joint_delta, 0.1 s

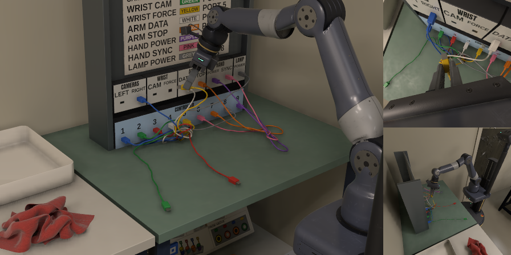R joints -2 41 56 18 63 -44, 679 82 207, 32 28 -90, 66 -75 0, 14. Torso joints 437. Base. Camera -599 1120 795, 71 -58 -40, -63 -78 2

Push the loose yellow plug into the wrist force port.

R491516476437461679486 B500500500
